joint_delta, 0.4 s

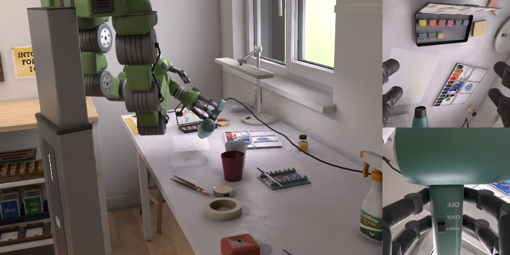R joints -55 12 23 78 69 136 75, 503 39 153, 63 -55 -55, 27 82 -50, 29, tips 19 -22 146, 18 23 146, -18 23 146, -18 -22 146. L joints 37 -4 62 70 149 151 -89, 517 381 208, 43 -27 -86, 89 -3 45, 109, tips 19 63 147, 18 -62 147, -18 -63 146, -18 63 147. Torso joints 652. Base. Camera -527 -1574 649, 48 84 -27, 86 -51 -5

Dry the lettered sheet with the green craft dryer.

R498525491477507494511485t500532485i499453471m499453470r499545471 L500500500500500500500501t500500500i500500500m500500500r500500500 B500500500
